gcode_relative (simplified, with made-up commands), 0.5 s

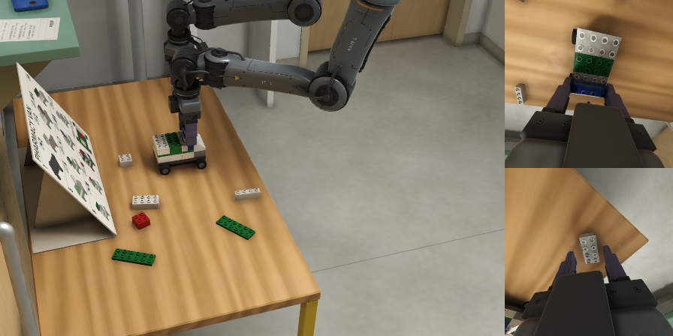R 345 -359 47, 0 0 -100, -68 -74 0, 52. L 409 -7 92, 1 -1 -100, -1 -100 1, 63. Base. Camera 751 1492 1183, -26 -74 -62, -95 31 3

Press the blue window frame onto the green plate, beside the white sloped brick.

T2 G91 G1 X5.6 Y-4.5 Z11.7 A0.0 B0.1 C-0.2 S77.6
